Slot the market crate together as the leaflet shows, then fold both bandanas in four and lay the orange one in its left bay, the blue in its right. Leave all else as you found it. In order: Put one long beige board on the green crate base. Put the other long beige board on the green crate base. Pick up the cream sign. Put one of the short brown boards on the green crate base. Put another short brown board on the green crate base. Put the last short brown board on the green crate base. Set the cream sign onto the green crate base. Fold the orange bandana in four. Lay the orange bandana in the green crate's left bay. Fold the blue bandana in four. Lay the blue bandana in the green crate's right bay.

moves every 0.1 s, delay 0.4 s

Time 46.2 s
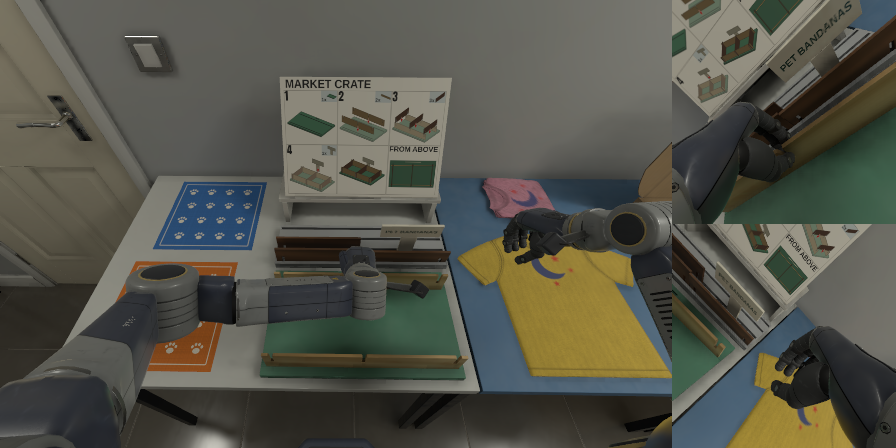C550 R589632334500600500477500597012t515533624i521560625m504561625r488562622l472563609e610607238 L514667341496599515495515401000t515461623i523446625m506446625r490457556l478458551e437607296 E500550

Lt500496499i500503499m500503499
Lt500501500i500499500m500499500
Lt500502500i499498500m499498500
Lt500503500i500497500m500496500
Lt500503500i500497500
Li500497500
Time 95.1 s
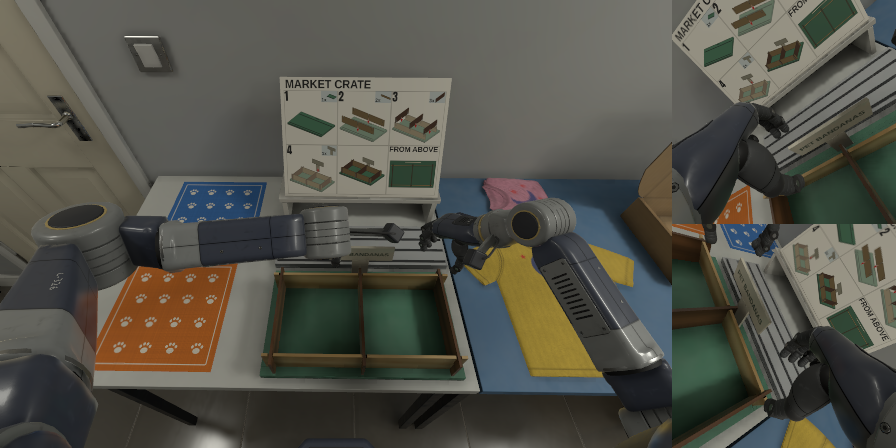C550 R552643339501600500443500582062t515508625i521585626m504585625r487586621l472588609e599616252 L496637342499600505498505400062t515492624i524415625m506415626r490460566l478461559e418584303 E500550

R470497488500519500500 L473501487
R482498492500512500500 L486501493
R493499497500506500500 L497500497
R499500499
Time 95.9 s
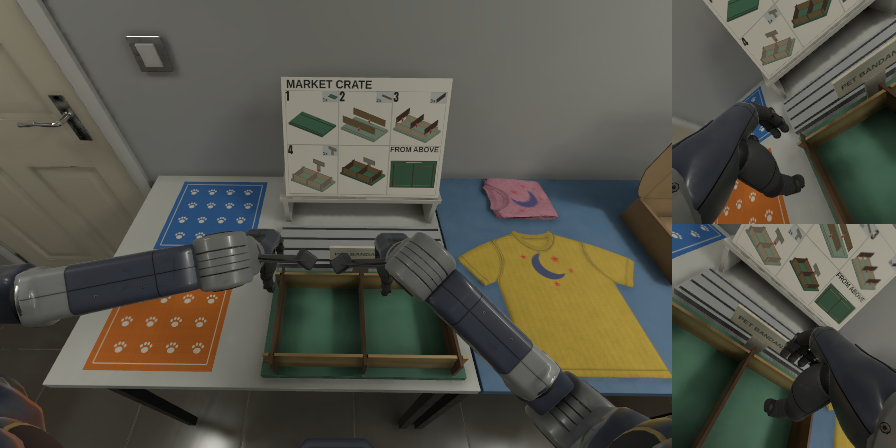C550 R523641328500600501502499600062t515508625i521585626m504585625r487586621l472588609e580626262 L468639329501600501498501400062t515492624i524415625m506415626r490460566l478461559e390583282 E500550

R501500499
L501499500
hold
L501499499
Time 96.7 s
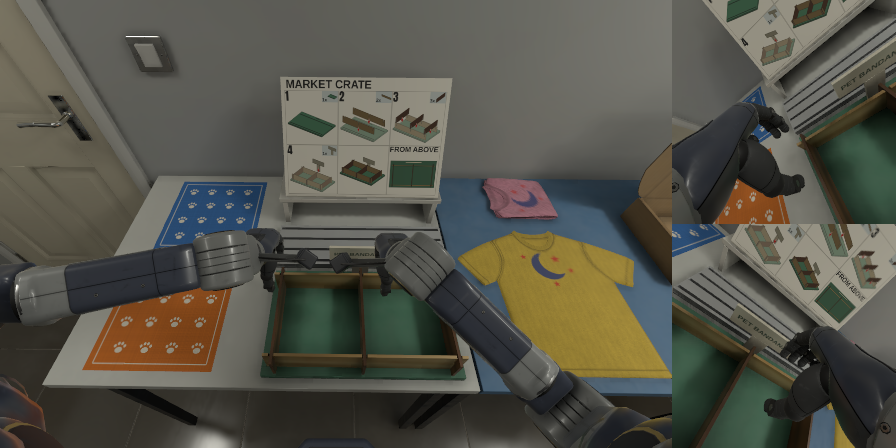C550 R523641328500600500502500600062t515508625i521585626m504585625r487586621l472588609e579626262 L468638330500600501498501400062t515492624i524415625m506415626r490460566l478461559e390583283 E500550

Lt500512501i499487501m499489501r499498527l501502514
Lt500517499i498483499m498483500r497472551l499490538
Lt500515497i498489498m498483499r498445550l493458547
Lt500509498i498493498r498437527l492438529
Lr500458505l494449506
Ll499474494
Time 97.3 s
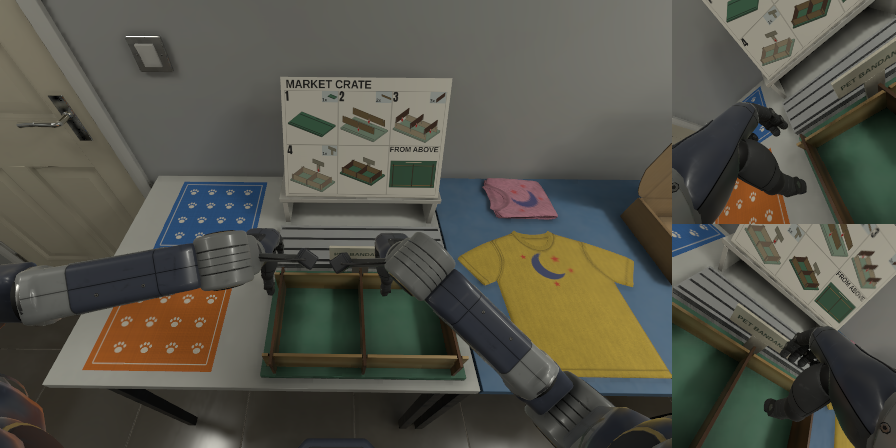C550 R523641328500600500502500600062t515508625i521585626m504585625r487586621l472588609e579626262 L468638330500600501498501400073t515498625i523408626m506411626r490462574l479462563e390583283 E500550

Lr500494499l501491496
Re507494506 Ll501495498
Re517486513 Ll500497498
Re522480518 Ll500498499
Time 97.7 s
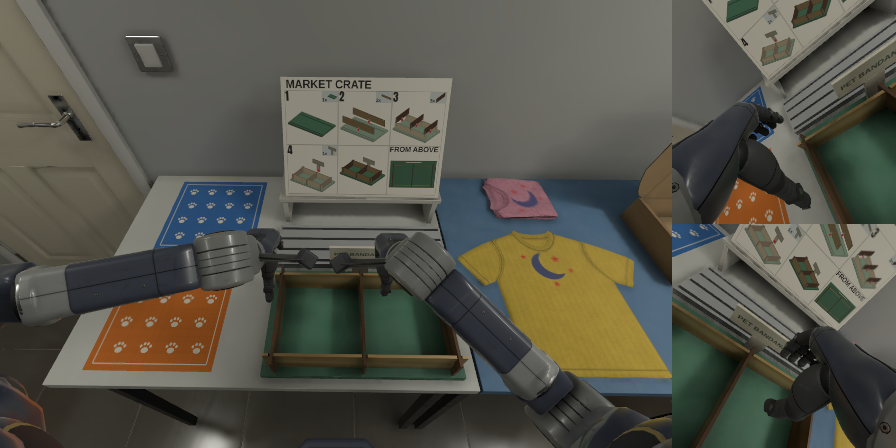C550 R523641328500600500502500600062t515508625i521585626m504585625r487586621l472588609e580626262 L468638330500600501498501400096t515512623i521395624m504394625r487399623l472407607e390583283 E500550

Re522478519
Re521475520
Re519473520
Re517472520
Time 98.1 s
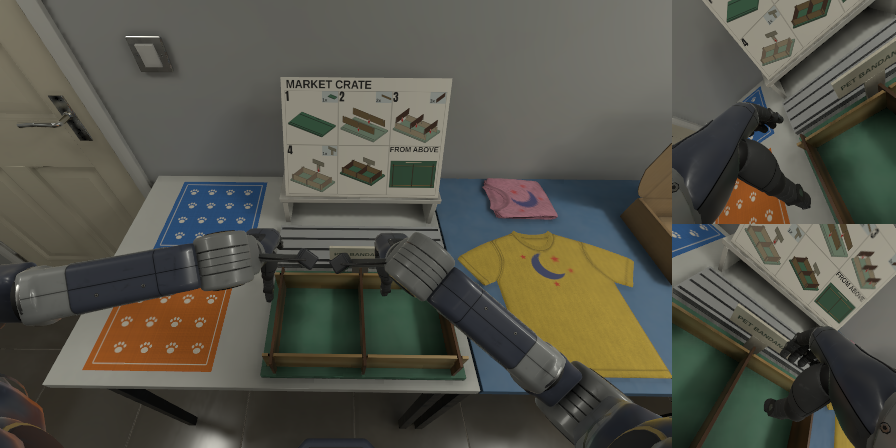C550 R523641328500600501502499600062t515508625i521585626m504585625r487586621l472588609e583623264 L468639330500600501498501400096t515512623i521394624m504394625r487393622l473398604e390583283 E500550

Re512477516
hold
hold
hold
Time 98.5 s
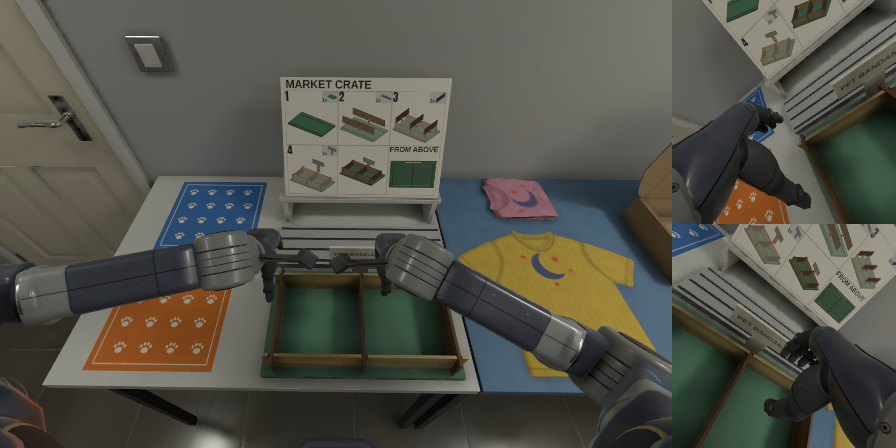C550 R523641328500600500502500600062t515508625i521585626m504585625r487586621l472588609e592613272 L468639330500600501498501400096t515512623i521394624m504394625r487393622l472396602e390583283 E500550

hold
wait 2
B500503500
B501509500
B503518500
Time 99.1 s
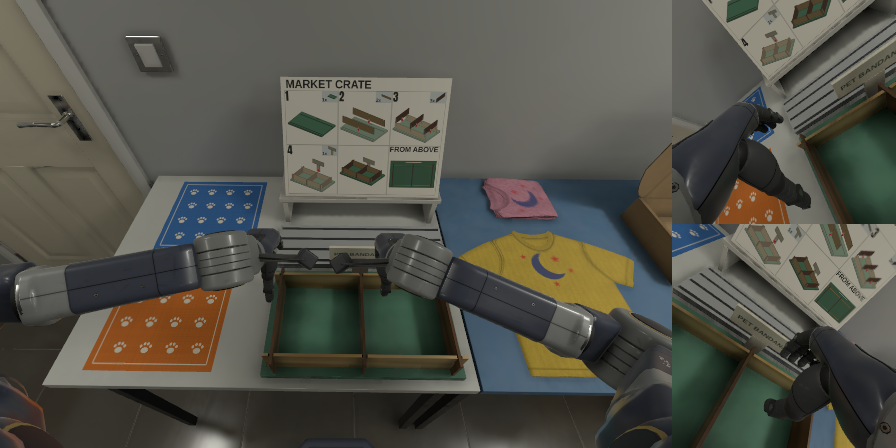C550 R523641328500600500502500600062t515508625i521585626m504585625r487586621l472588609e595607276 L468638329500600501498501400096t515512623i521394624m504394625r487393622l472396602e390583283 E500550

B505528499
B506537499
B506545499
R498499499 B507551499
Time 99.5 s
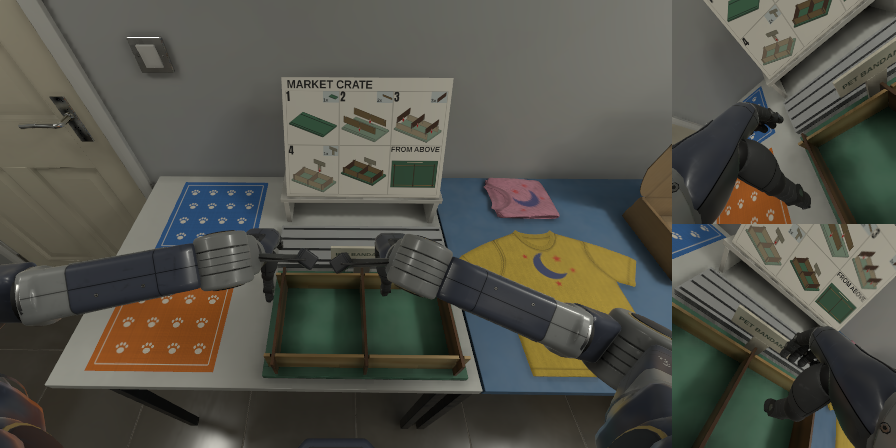C550 R522641328500600500502500600062t515508625i521585626m504585625r487586621l472588609e595607276 L467638330500600501498501400096t515512623i521394624m504394625r487393622l472396602e390583283 E500550

B508556499
B509560499
B510563499
B510564499
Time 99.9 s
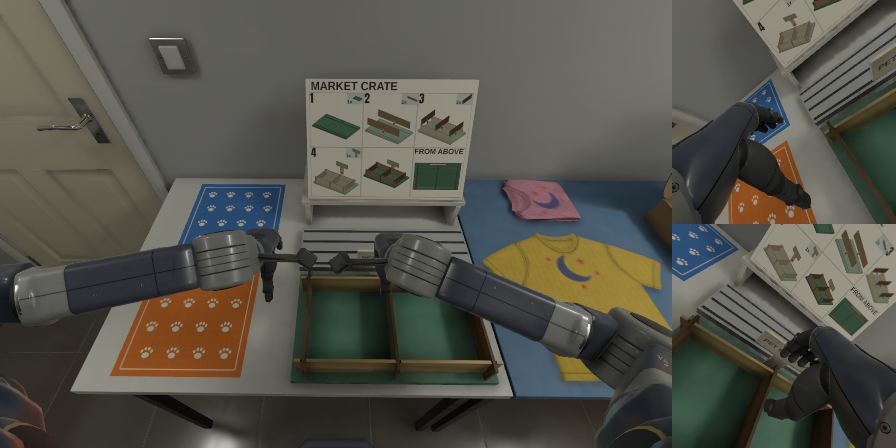C550 R522641328500600500502500600062t515508625i521585626m504585625r487586621l472588609e597607276 L467639329500600501498501400096t515512623i521394624m504394625r487393622l472396602e392583282 E500550

B509565499
B509564499
B509561499
B509556499
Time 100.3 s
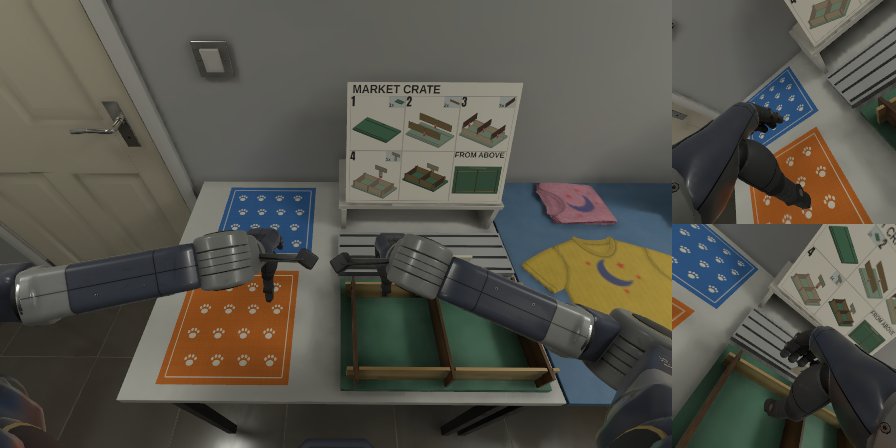C550 R523641328500600500502500600062t515508625i521585626m504585625r487586621l472588609e598607276 L468638330500600501498501400096t515512623i521394624m504394625r487393622l472396602e394583282 E500550

B508551499
B507545499
B505538499
B504530500
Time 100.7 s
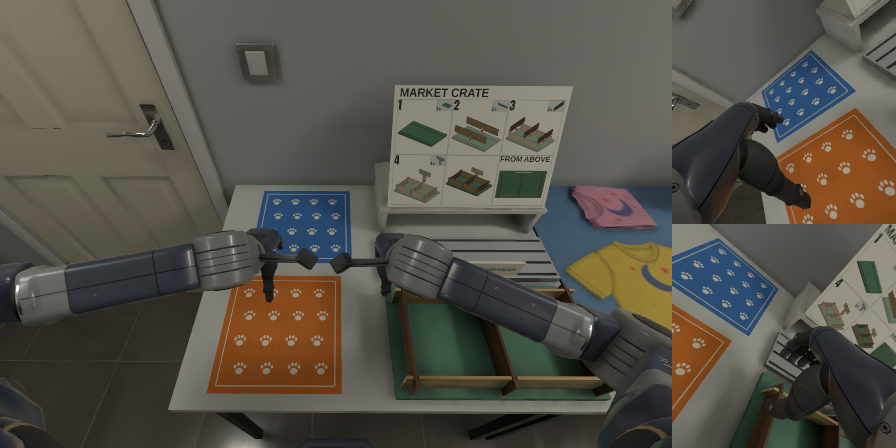C550 R523641328500600500502500600062t515508625i521585626m504585625r487586621l472588609e596607276 L468638329501600501498501400096t515512623i521394624m504394625r487393622l472396602e391583283 E500550

B503521500
B502511500
hold
hold
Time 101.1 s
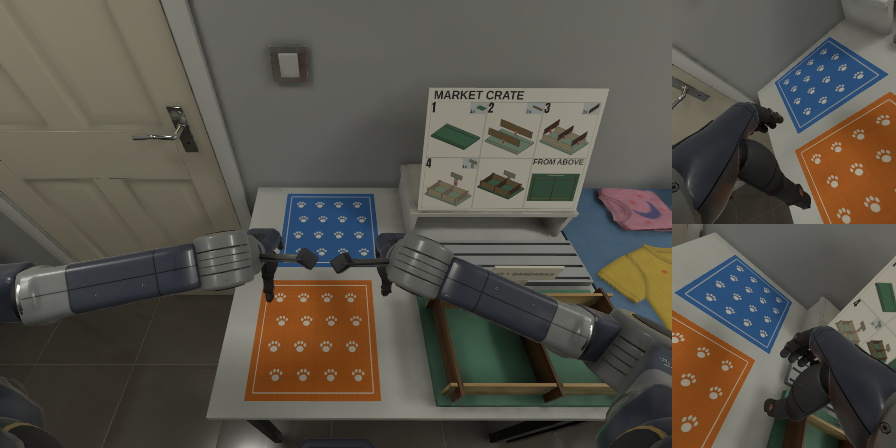C550 R523641328500600500502500600062t515508625i521585626m504585625r487586621l472588609e596607276 L468639329501600501498501400096t515512623i521394624m504394625r487393622l472396602e391583282 E500550

hold
hold
hold
hold
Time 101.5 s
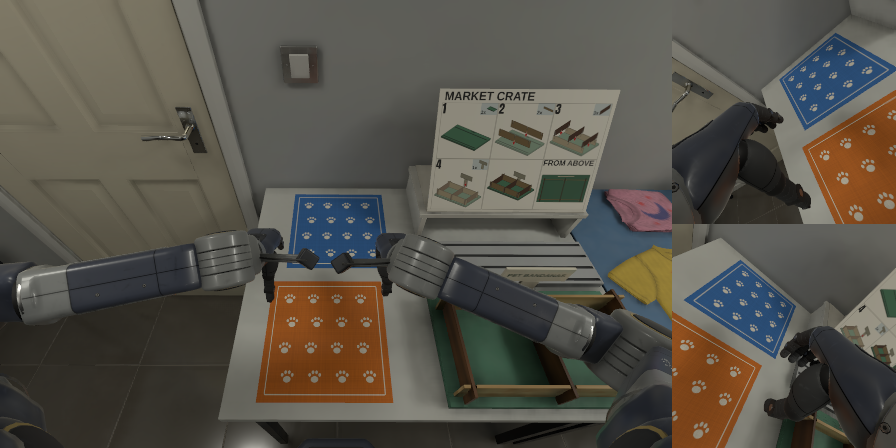C550 R524641328500600500502500600062t515508625i521585626m504585625r487586621l472588609e596607276 L468638329501600501498501400096t515512623i521394624m504394625r487393622l472396602e391583283 E500550

hold
hold
hold
hold
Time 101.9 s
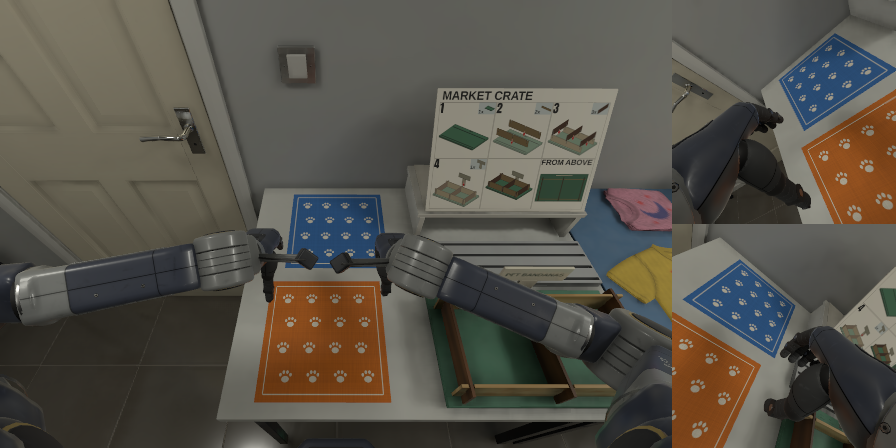C550 R523641328500600500502500600062t515508625i521585626m504585625r487586621l472588609e595607276 L468638329500600501498501400096t515512623i521394624m504394625r487393622l472396602e390583283 E500550

hold
hold
hold
hold
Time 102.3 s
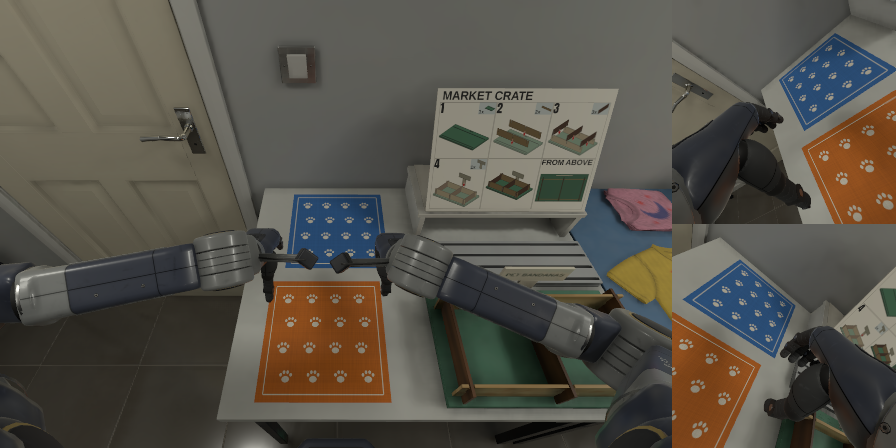C550 R523641328500600500502500600062t515508625i521585626m504585625r487586621l472588609e595607276 L468638329500600501498501400096t515512623i521394624m504394625r487393622l472396602e390583283 E500550

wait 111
R499507496 L500507496t500495501i500503501m500502500r500501500l500501501
R499516492 L499516492t500485501i500514501m500511500r500510500l500507504
R498529487 L499530487t500484501i500515501m500512500r500512499l500508504
R496541482500499500500e502513481 L498541483t500487500i500512500m500512500r500510499l500508504e501521489
R495547479e502512480 L498548479500499500500i500503500m500512500r500511500l500509504e502522488
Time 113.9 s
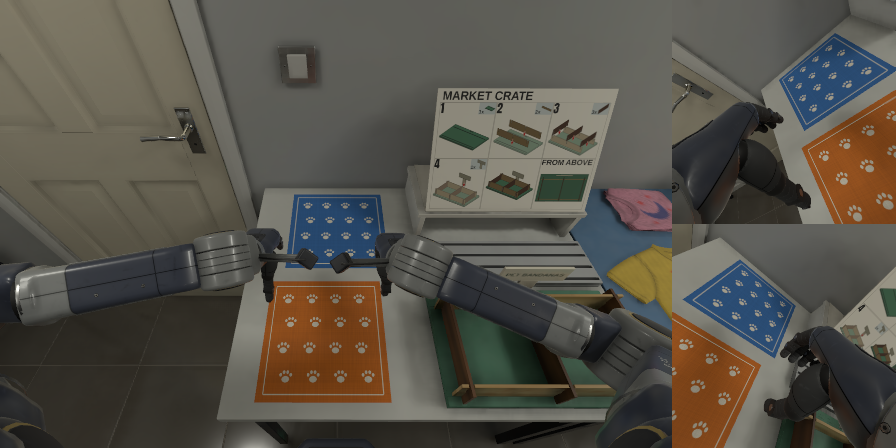C550 R523641328500600500502500600062t515508625i521585626m504585625r487586621l472588609e595607276 L468638329500600501498501400096t515512623i521394624m504394625r487393622l472396602e390583283 E500550

R496547478e500511481 L498548478t500496500i500505500m500505500r500506500l500508503e503523486
R496541478e500509484 L499544478m500505500r500505500l500504501e503522486
R496532480501499501500 L498536479t500495500i500501500m500499500r500503500l500503500e503518487
R497519485 L499524483t500499500i500501500m500502500l500501500e502511491
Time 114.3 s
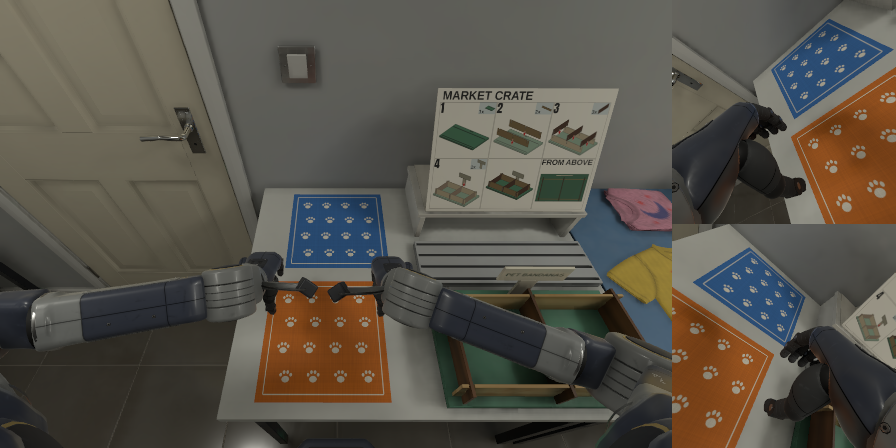C550 R522656322500600500501500600062t515508625i521585626m504585625r487586621l472588609e595612270 L467653324500600501498501400071t515495624i521410625m504407625r487406621l472405607e390589279 E500550

R499509491500500500500 L499513489e501506495
R499503496 L500505494
hold
hold
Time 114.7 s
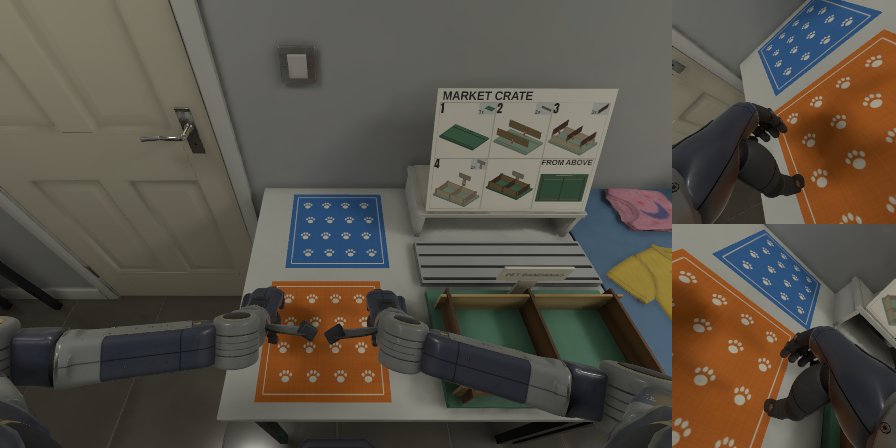C550 R520672314500600501501499600062t515508625i521585626m504585625r487586621l472588609e595616263 L466671315500600501499501400063t515491624i521413626m504413625r488413622l472412609e391598273 E500550

hold
hold
R501506499 L499506500
R500513499 L498512500
R500516500 L499515500
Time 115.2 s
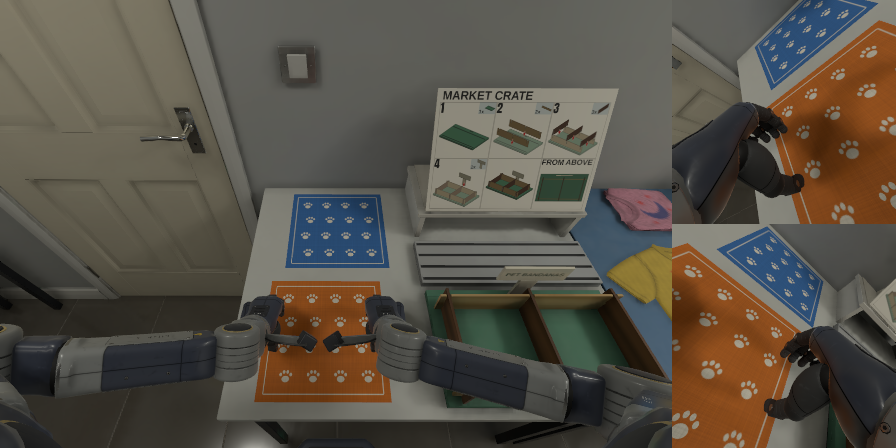C550 R519674313500600501501499600062t515508625i521585626m504585625r487586621l472588609e595617262 L466674313500600501499501400062t515491624i521414625m504414625r488414622l472412609e391600271 E500550

R499515499 L500515499
R500511499 L499512499
R500506499 L500507499
R501505499 L500504499
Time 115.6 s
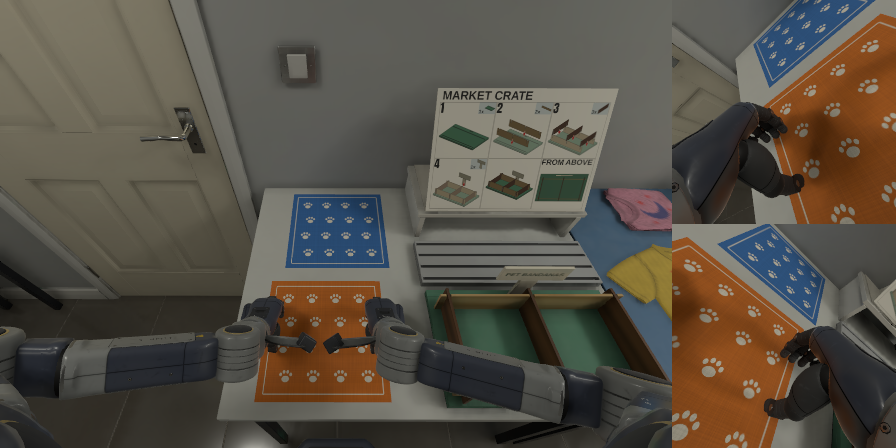C550 R519676313500600501501499600062t515508625i521585626m504585625r487586621l472588609e595617262 L466676313500600501499501400062t515491624i521414625m504414625r488414622l472412609e391601271 E500550

Li501500500
Rt501500500
Lt500500501
R501504499
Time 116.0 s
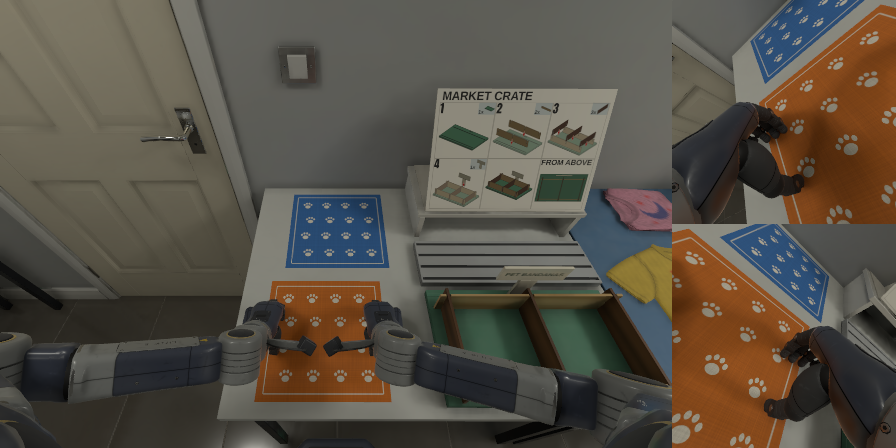C550 R519681313500600501501499600062t514508624i521585626m504586625r487586621l472588609e594618262 L466681314500600501499501400062t515492624i520414625m504414625r488414622l472412609e392603270 E500550

R501503499i501500499 L500503499m499500501
R501502499t501505500i501497499m500496500r500496500l500495500 L500502498t500496500i500504500m500504501r500504500l500504500
Ri500496499m500495500r500495500 Li500505500m500505501r500505500l500505500
Ri500496500 L499502498t500497500
Rt500505500m500500501r500495500l500496500 Lt500501500i499500500m500501500r500503500l500502500
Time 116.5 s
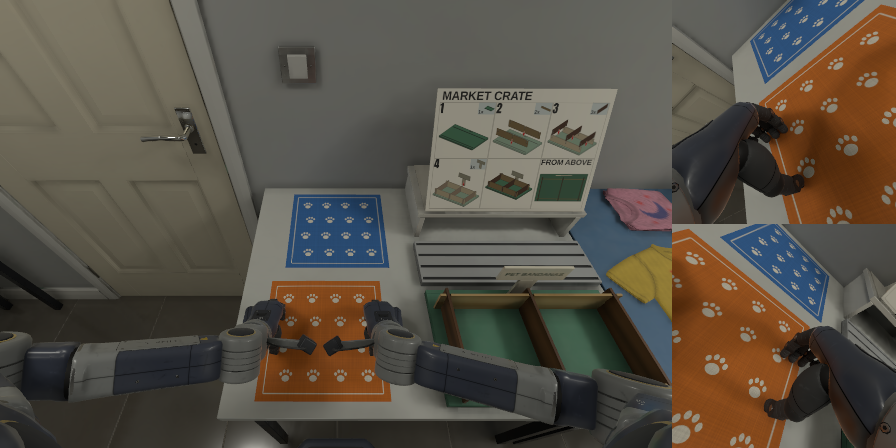C550 R519681313499600501501500600062t515508624i521585626m504586625r487586621l472588609e594618262 L466681314501600501499501400062t515492625i521415625m504415625r488414622l472412609e393603271 E500550

Rt501509500i500497500m500500501r500496500 L500502499t500495500i500502500m500501500r500505500l500504500
Ri500497500r500496500l500497500 Lt500493500i500503500m500502500r500505500l500504500
Rt501508500i500497500m500499500r500497500l500498500
Rt500506500i500497500m500498500r500497500l500497500 Lt500493500i500503500r500503500l500502500
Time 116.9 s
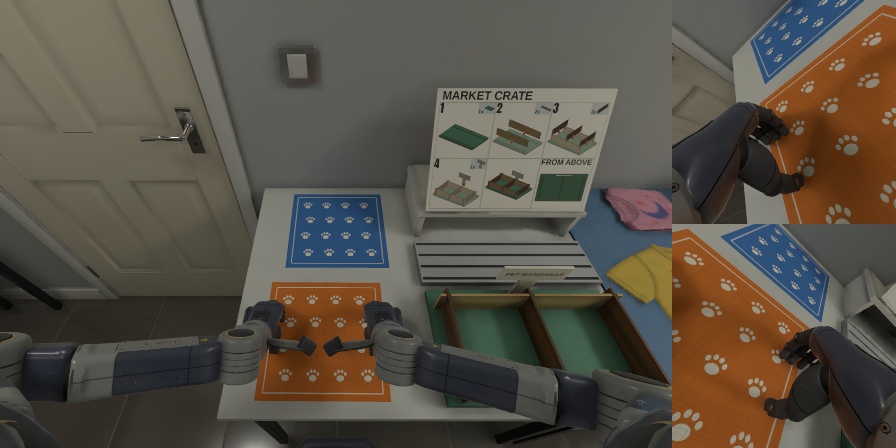C550 R519681313500600500501500600057t515509624i521581625m504582625r487581621l473583609e594618262 L465680314500600501499501400056t515490625i521419625m504418625r488418622l472417609e392603270 E500550

Rt500504500r500497500l500497500 Lt501493500i500503500m500503500r500503500l500503500
Rt500503500m500498500l500497500 Lt501495500r500503500
Rt500502500m500498500r500498500 Lm500503500r500503500l500503500
Rl500498500 Li500502500r500503500l500503500
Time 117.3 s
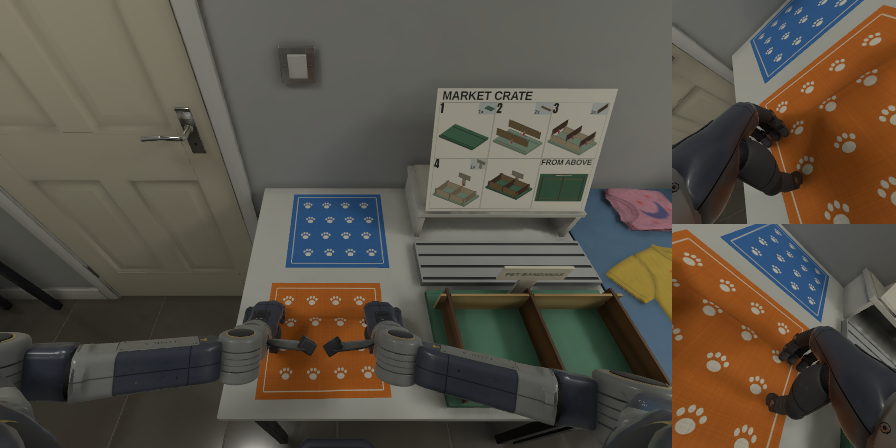C550 R519681313500600501501499600049t515515624i521578625m504581625r487576621l473579609e594618262 L466680314500600501499501400052t515487625i521422625m504419625r488423622l472421609e392603270 E500550

Rt500501500 Lt500497500m500502500
R501502500t500503500i500499500m500499500r500499500 Lt500495499i500502500m500502500l500502500
Rt500506499i500497500m500498500 Lt501492499i500503500m500503500r500501500
Rt500507499 Li500503500r500501500l501502500
Ri500497500m500498500r500499500l500499500 Lt500494500i500504500m500503500r500502500
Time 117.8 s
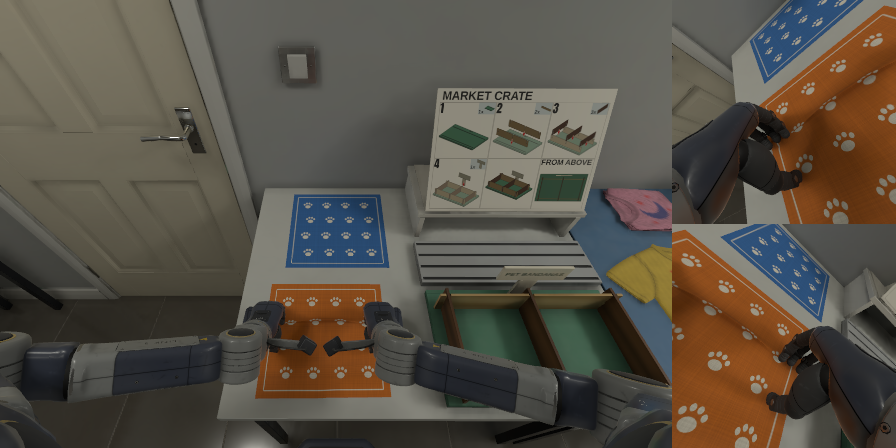C550 R519681313500600500501500600046t515516624i521576625m504579625r487573621l473575609e594618262 L466680314500600500499500400048t515486625i521424625m504422625r488427622l472425609e392603270 E500550

Rt501505500i500498500m500498500r500498500l500498500 Lt500495500i500504500m500503500r500503500l500503500
Ri500498500m500497500 Li500504499r500503500l500503500
Ri500498500r500498500l500498500 Lt500495499i500504499m500503499r500503500l500503500
Rt500503500i500498500m500498500r500498500l500498500 Lr500503500l500503500
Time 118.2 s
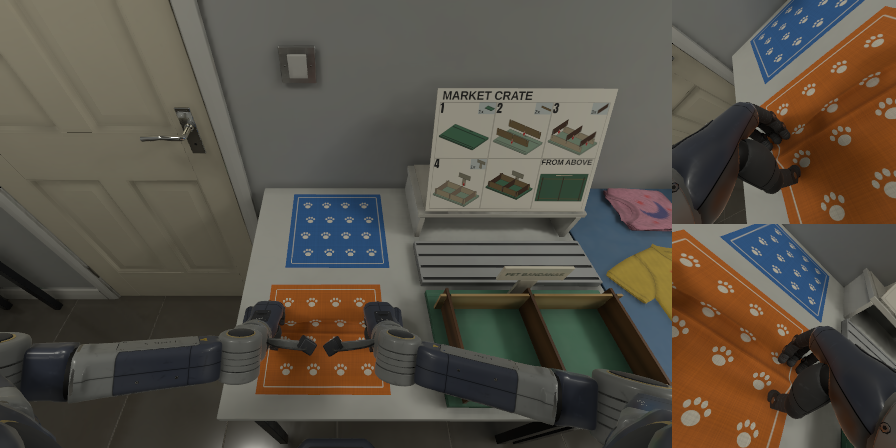C550 R519681313500600500501500600041t515519624i521574625m504578625r487572621l472574609e594618262 L466680314500600501499501400039t515480624i521426625m504425625r488429622l472427609e392603270 E500550

Rt500504500i500498500m500498500r500498500l500498500 Lt500498500m500502500
Ri500498500m500498500r500498500l500498500
Ri500498500m500498500r500498500l500498500 Lt500500501
Rt501504500i500498500m500498500r500498500l500498500 Lr500501500l500501500
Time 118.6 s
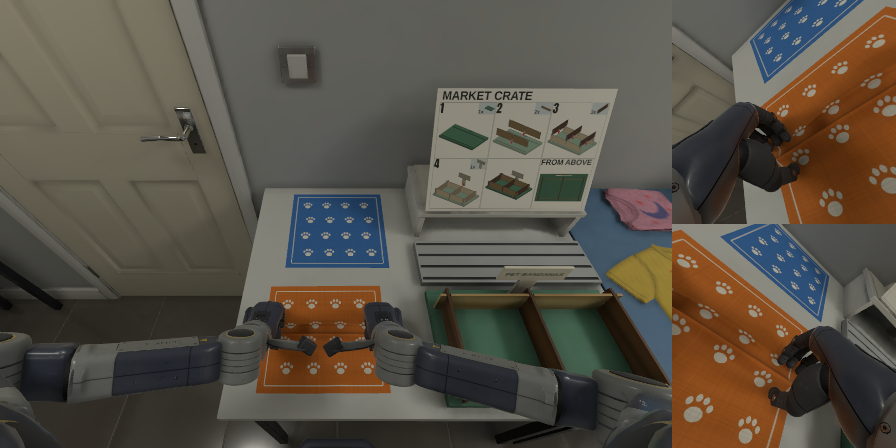C550 R519681313500600501501499600035t515523624i521571625m504575625r487570621l472572609e594618262 L466681313501600501499501400031t515476624i521431625m504429625r488433622l472431609e392603270 E500550

Rt501505499i500498500m500498500r500498500l500498500 Lt500499500i500501500m500501500
Rt501512498i500494499m500496500r500498500l500498500 L499501500t500492498i500505500m500503500r500502500l500502500
R500501500t502518495i500490498m500494499r500498500l500498500 Lt501484496i500509499m500505499
Rt501516496i499491498m500494499r500498500l500498500 Lt502480495i500510498m500506499
Rt501511496i499493498m500494499r500497500l500496500 Lt501485496i499508498m500506499r500502500l500502500
Rt500506498i500495499m500495499r500496500l500496500 Lt501491497i499506498m500505499r500504500l500504500
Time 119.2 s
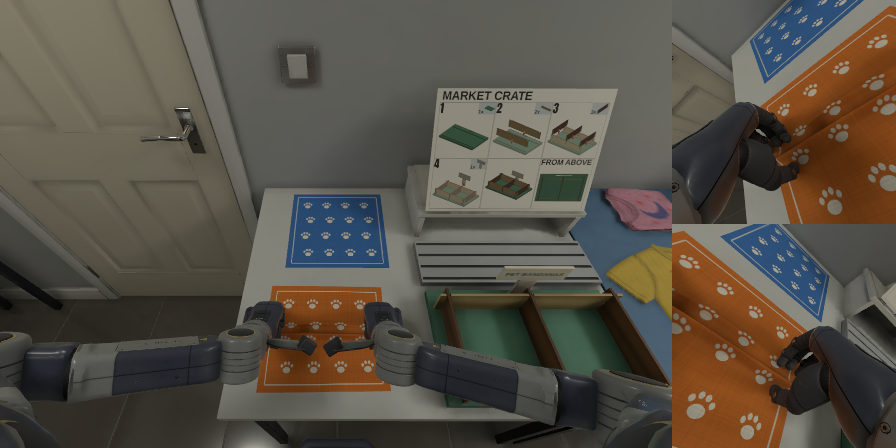C550 R519681313500600500501500600028t515526624i521568625m504571625r487567621l472569609e594618262 L466680314501600500499500400029t515476624i521432625m504430625r488435622l472433609e392603270 E500550

Rt500504499i500495499r500496500l500496500 Lt500494498i500505499m500505499r500505500l500505500
Rt500505499m500497500r500497500l500497500 Li500506499
Ri500494498r500497500l500497500 Lm500503500r500503500
Rt500506498i500493498m500497500r500497500l500497500 Lt501493498i500507498m500503500r500502500l501502500
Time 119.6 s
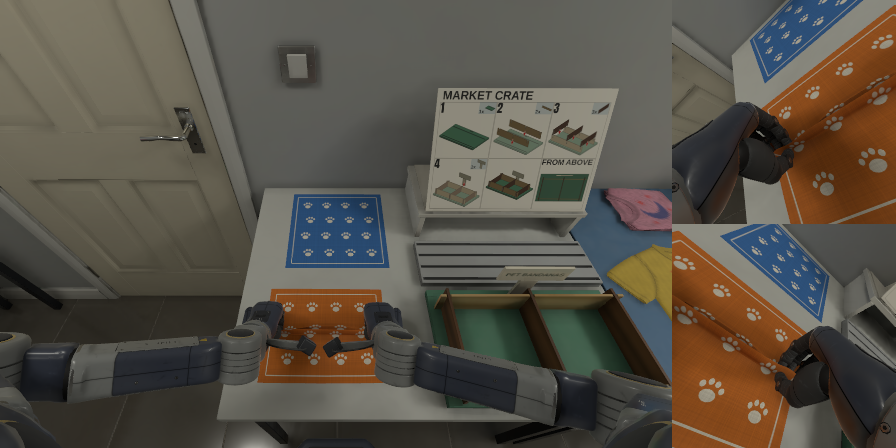C550 R519681313500600501501499600002t517544619i520558623m504564623r487563621l472565609e594618261 L465681313500600501499501400002t517457620i521443623m504438624r488437622l472436609e392603270 E500550

Rt500507498 Lt501492497i500507498r500502500l501502500
Ri499492498m500498500r500498500l500498500 Lt501491497i500508498m500502500r500502500l500503500
Rt501508497m500498500r500498500l500498500 Li499509498m500503500r500502500
Ri499491498r500498500 Lt500490497i499509497r500502500l500502500
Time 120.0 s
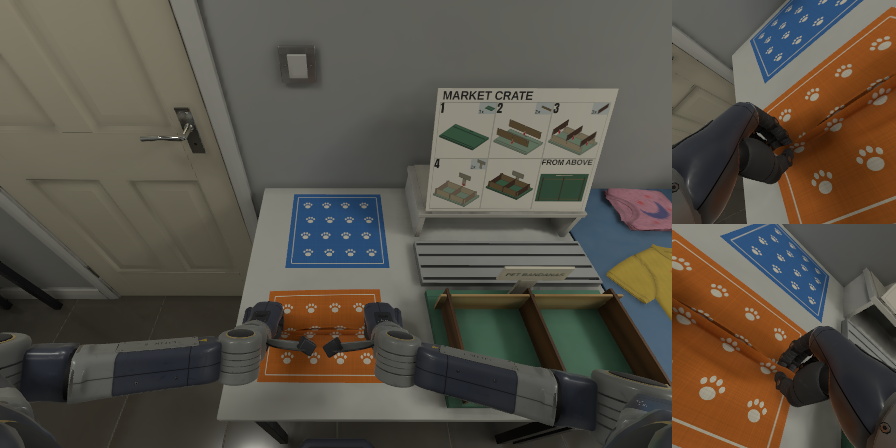C550 R519681313500600501501499600000t517544620i521558624m505560623r487559621l472561609e594618261 L465681313500600501499501400000t516457620i521443624m504442623r488442622l472440609e392603270 E500550

R501500500t501509497i500490497m500498500r500498500l500498500 L501500499i499510496m500503499r500502500l500502500
R501499500m500498500 L500499499t501488495m500503499r500502500l500502500
R501498499t501511496i500490497m500498500r500498500l500498500 L500498499i499511496r500502500l500502500
Ri499489497m500498500 Lm500503499
Rm500498499r500498500l500498500
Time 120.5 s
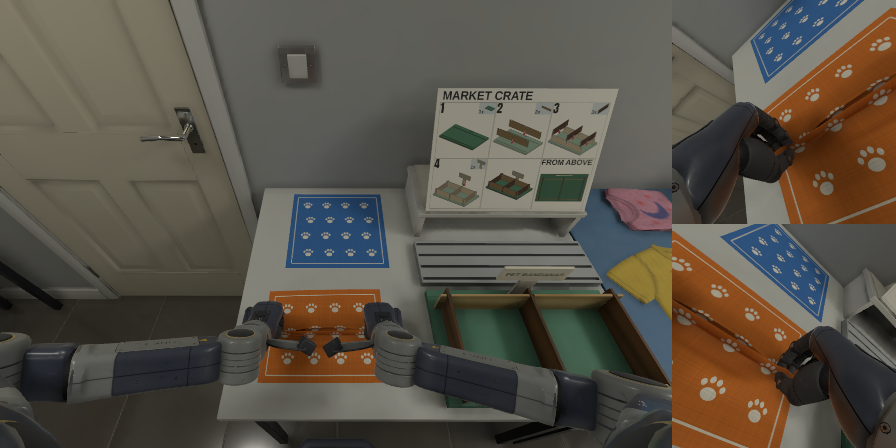C550 R519681313500600501501499600000t516544621i520558624m505557623r487556621l472558609e594618262 L465681313500600501499501400000t516457621i521443625m504444624r488445622l472443609e392603270 E500550

R500500499t501512495i499488496m500497499r500498500 Li500512496m500503499r500501500
Rl500498500 Lt501488495
Ll500501500
Rt501513495r500499500 Lt501487495i499512496
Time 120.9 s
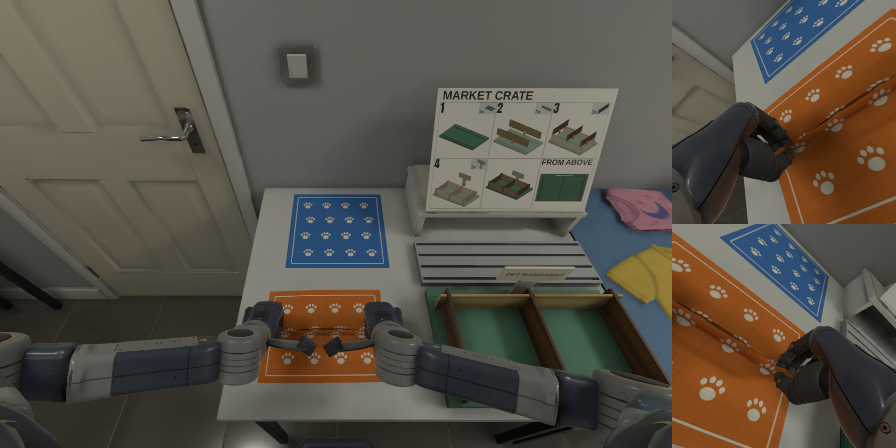C550 R519680313500600501501499600000t516545621i521557625m505556624r487554621l472556609e594618261 L465680313500600501499501400000t516457621i521443625m504445624r488447622l472445609e392603270 E500550

Lm500503499r500501500
Ri499487495
Rm500497499 Lm500504499l500501500
Lt501486494i499513495r500501500
hold
Rt501513494r500499500l500499500
R500495499 L500496499
R500486499 L500487499
R501479500 L500479499e496490505
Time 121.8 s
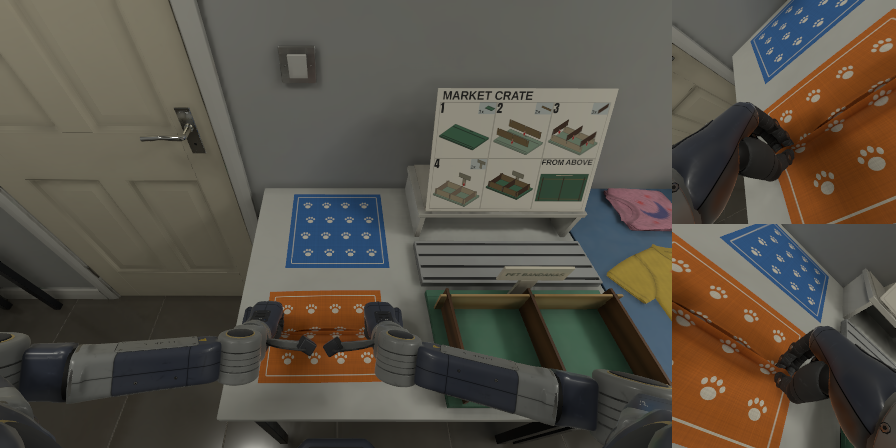C550 R519680313500600501501499600000t516545622i521557626m504555624r487552621l472554609e594618261 L465680313500600501499501400000t516457622i521443626m504446624r488449622l472447609e392603270 E500550

R501478499 L500477499
R500482499 L500482499
R500490499 L500490499
L500497499
